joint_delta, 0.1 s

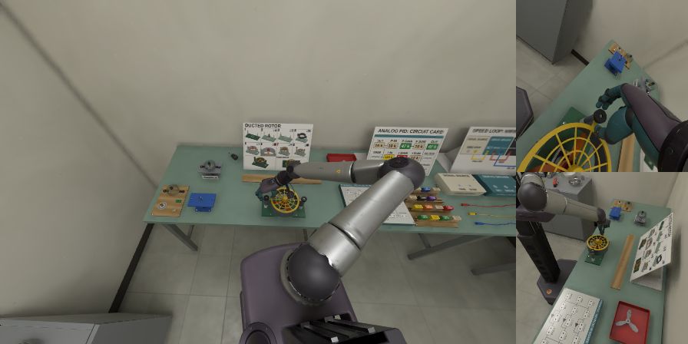R joints 60 76 59 109 137 -33 110, 443 18 117, 0 0 -100, 15 99 0, 35, tips 9 22 123, 26 69 125, 8 75 125, -10 43 56, -22 41 52. Torso joints 839. Base. Head -10 52. Camera 16 139 898, 61 -11 -79, -17 -99 0

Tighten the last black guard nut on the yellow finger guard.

R510479519511513487507520t505491501i498514500m498506500r500498507l501499504 E501499
